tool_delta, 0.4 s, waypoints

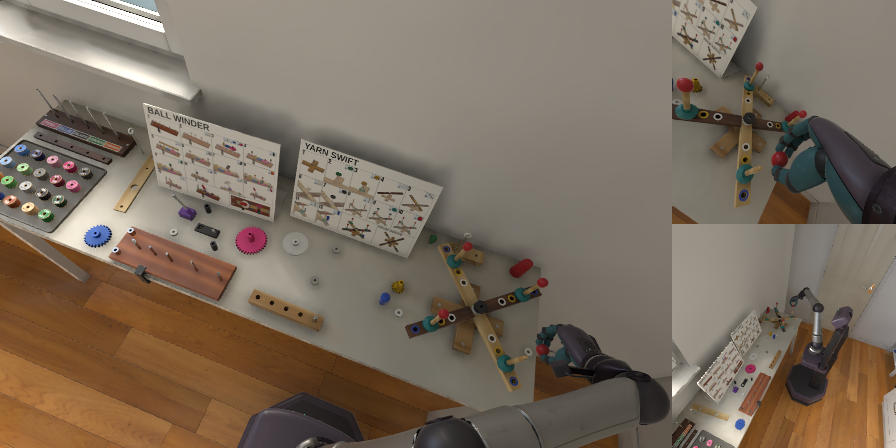R 559 799 163, -1 100 0, 21 0 98, 18, tips 15 30 124, 24 63 125, 6 62 125, -10 43 56, -22 41 51. Base. Camera 1058, 9 86 50, 100 -10 0

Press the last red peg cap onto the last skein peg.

R495498526500500500485t501511497i499493498m500495498r500500500l500500500 B501500500
